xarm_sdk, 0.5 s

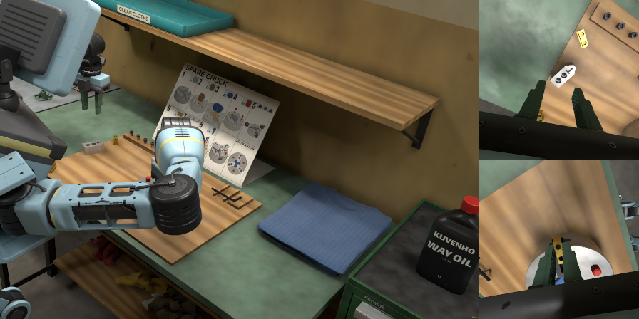R 473 -223 90, 0 -1 -100, -100 3 0, 12. L 463 255 160, -1 0 -100, 47 -88 0, 41. Base. Camera -164 -1168 893, 58 64 -50, 78 -62 11
right.set_servo_cartesian([472.9, -223.4, 89.9, 179.9, -0.4, -91.7])
right.set_gripper_position(89)
left.set_servo_cartesian([463.2, 255.1, 159.5, -179.9, 0.3, 28.3])
left.set_gripper_position(314)
base.move(0.0, 0.0, 0.0)

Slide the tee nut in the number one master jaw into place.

right.set_servo_cartesian([473.8, -207.9, 90.0, 179.9, -0.5, -91.7])
right.set_gripper_position(3)
left.set_servo_cartesian([463.2, 254.9, 159.7, -179.9, 0.3, 28.3])
base.move(0.0, -0.1, 0.0)
